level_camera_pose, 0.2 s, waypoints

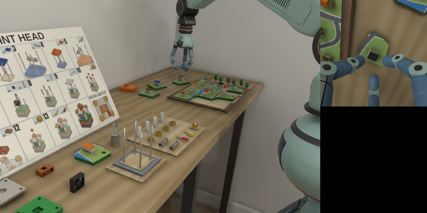R 118 305 1288, 0 100 0, -68 1 74, 32, tips 0 -24 147, 21 12 147, -21 12 147. Base. Camera 380, 2 36 93, 100 -7 0
R530576572500600500432501574032t500500500i500500500m500500500 B500500500

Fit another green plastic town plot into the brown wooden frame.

R530584572500600500426500567032
